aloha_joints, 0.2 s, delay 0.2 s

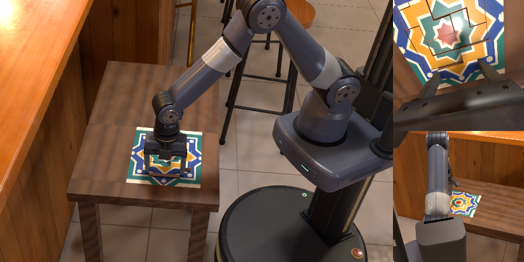R joints 13 52 84 0 44 108, 529 -104 782, -1 0 -100, -86 51 0, 88. Torso joints 468. Camera 975 733 1762, -41 -63 -66, -87 48 8
[0.219, 0.914, 1.463, -0.001, 0.768, 1.883, 0.80, 0.468]

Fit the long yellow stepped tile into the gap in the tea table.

[0.217, 0.932, 1.462, -0.001, 0.753, 1.886, 0.71, 0.468]
